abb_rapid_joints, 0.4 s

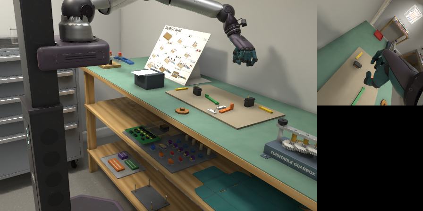R joints -13 75 -64 61 32 51 58, 674 -258 1025, -1 0 -100, 11 -99 0, 15, tips 17 26 107, 17 68 107, 7 43 74, -10 40 66, -22 39 59. Torso joints 817. Base. Camera -302 -1082 1301, 52 78 -36, 84 -55 4
MoveAbsJ [-12.7,75.3,-63.6,60.7,32.0,51.4,57.5], vmax, fine, tool0;
g_MoveTo 15.0;
Set_thumb [17.4,25.9,106.5];
Set_index [17.4,68.4,107.3];
Set_middle [6.6,43.3,74.1];
Set_ring [-9.7,40.2,65.7];
Set_little [-21.5,38.8,59.3];
Set_torso [817.2];
Set_base [0.0,0.0,0.0];

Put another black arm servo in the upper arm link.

MoveAbsJ [-2.8,87.2,-63.8,46.0,34.4,53.4,66.3], vmax, fine, tool0;
g_MoveTo 15.2;
Set_thumb [17.4,25.5,106.6];
Set_middle [6.6,43.6,73.4];
Set_ring [-9.8,40.1,65.7];
Set_little [-21.4,38.8,59.4];
Set_base [0.0,0.1,0.0];
